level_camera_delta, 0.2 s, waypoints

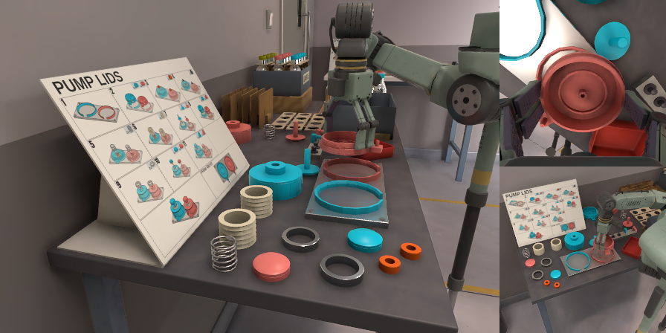R 209 228 772, 0 100 1, -48 -1 88, 102. Base. Camera 315, -1 35 94, 100 2 0

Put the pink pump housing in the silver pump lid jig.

R511514488500486499497 B500500500
